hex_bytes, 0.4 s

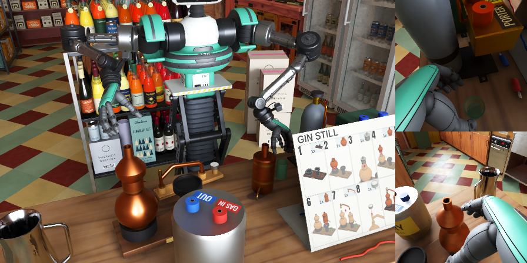R -234 448 939, 56 78 -29, -47 1 -88, 96, tips 15 -12 123, 21 105 124, 3 105 125, -13 106 121, -28 103 103. L 318 695 1152, 4 89 -45, -87 -20 -45, 65, tips 15 -7 124, 21 -86 126, 4 -87 125, -12 -87 122, -27 -87 110. Base. Camera 811, -1 46 89, 100 3 0

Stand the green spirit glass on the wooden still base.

8008008008008008000008008008008008008008008008008008008008008008007CB7E48788388337F5530800800800800800800800800800800800800800800800800800800
